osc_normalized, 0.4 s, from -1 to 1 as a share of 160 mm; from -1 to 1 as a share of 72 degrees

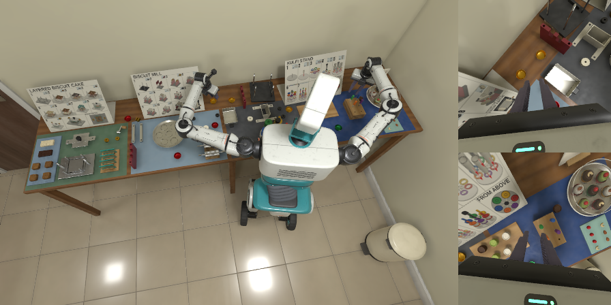R 613 -421 970, 13 -4 -99, -36 -93 -1, 32. L 505 457 964, 33 -18 -93, -47 -88 0, 26. Base. Camera -494 247 2175, 45 6 -89, 10 -100 -2

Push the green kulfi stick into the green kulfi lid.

[0.071, -0.161, -0.116, -0.006, -0.005, -0.053, 0.50, 0.000, 0.000, 0.000, 0.000, 0.000, 0.000, 0.60, 0.000, 0.000, 0.000]
